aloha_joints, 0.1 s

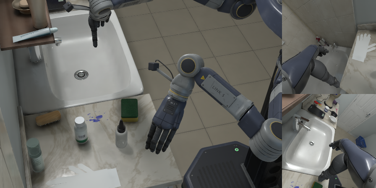R joints 1 111 -109 25 82 -115 113, 634 -213 301, 5 3 -100, -18 -98 -4, 96, tips 15 -12 123, 21 106 124, 4 106 125, -13 107 122, -28 104 102. L joints 45 97 -72 98 61 -106 94, 533 248 260, 8 -7 -99, -67 -74 -1, 96, tips 15 12 123, 21 -106 124, 4 -106 125, -13 -107 122, -28 -104 102. Torso joints 572. Camera 836 1062 1345, -20 -66 -73, -96 26 3
[0.792, 1.700, -1.264, 1.713, 1.059, -1.846, 1.644, 1.00, 0.015, 0.012, 0.123, 0.021, -0.106, 0.124, 0.004, -0.106, 0.125, -0.013, -0.107, 0.122, -0.028, -0.104, 0.102, 0.024, 1.929, -1.899, 0.428, 1.432, -2.014, 1.972, 1.00, 0.015, -0.012, 0.123, 0.021, 0.106, 0.124, 0.004, 0.106, 0.125, -0.013, 0.107, 0.122, -0.028, 0.104, 0.102, 0.572]

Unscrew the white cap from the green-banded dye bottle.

[0.793, 1.700, -1.263, 1.712, 1.060, -1.846, 1.643, 1.00, 0.015, 0.011, 0.123, 0.021, -0.105, 0.124, 0.004, -0.105, 0.125, -0.013, -0.106, 0.122, -0.028, -0.104, 0.102, 0.024, 1.928, -1.899, 0.427, 1.432, -2.014, 1.971, 1.00, 0.015, -0.011, 0.123, 0.021, 0.105, 0.124, 0.004, 0.105, 0.125, -0.013, 0.106, 0.122, -0.028, 0.104, 0.102, 0.572]
